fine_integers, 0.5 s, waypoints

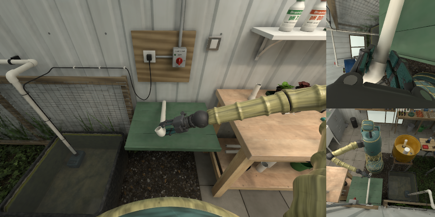R 626 -92 899, 32 76 -57, -35 -46 -82, 41. Base. Head -9 41. Camera 133 -14 1496, 74 -11 -66, -15 -99 0
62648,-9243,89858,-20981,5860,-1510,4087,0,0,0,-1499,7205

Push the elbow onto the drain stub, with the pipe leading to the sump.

58446,-6799,91603,-18397,4400,574,2985,-1,0,-2,-1484,7208
